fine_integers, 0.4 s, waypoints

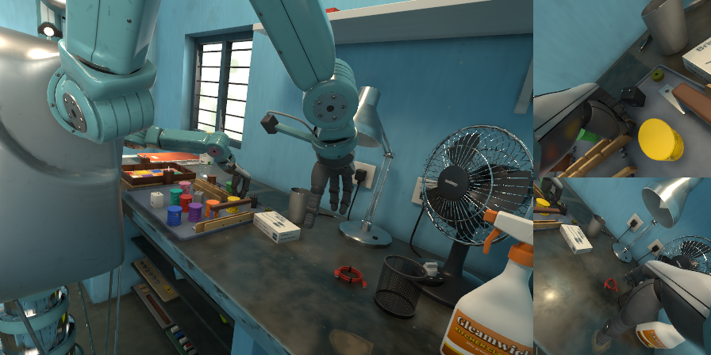R 302 -500 206, 0 0 -100, 100 0 0, 96, tips 15 -12 123, 21 106 124, 4 106 125. L 589 -48 36, 0 1 -100, -99 11 0, 0, tips 15 -40 124, 21 -54 125, 4 -55 125. Base. Camera -135 -672 376, 79 56 -25, 60 -79 13
30196,-50032,20587,-22207,-22219,3,9600,1505,-1193,12310,2121,10563,12425,405,10616,12531,58918,-4839,3582,-20894,23411,101,0,1525,-3953,12391,2073,-5392,12495,404,-5491,12511,0,0,0

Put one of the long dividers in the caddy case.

30197,-50030,20583,-22207,-22219,4,9600,1501,-1189,12311,2123,10560,12426,403,10614,12531,58941,-4928,5739,-20894,23411,98,0,1631,-4926,12057,2024,-4870,12311,417,-5224,12408,-3,18,-1
